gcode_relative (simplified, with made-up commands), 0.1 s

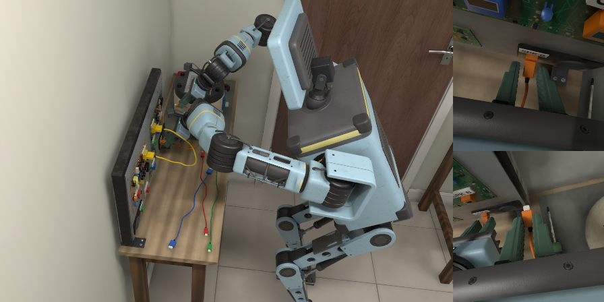R 600 -201 199, 61 1 -79, 0 -100 -1, 13. L 636 -91 96, 60 0 -80, 1 -100 1, 24. Base. Camera 372 1161 1248, 2 -73 -68, -99 -9 7

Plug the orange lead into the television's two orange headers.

T1 G91 G1 X0.0 Y0.0 Z0.0 A0.0 B0.0 C0.0 S0.0
T2 G91 G1 X-5.4 Y2.1 Z5.4
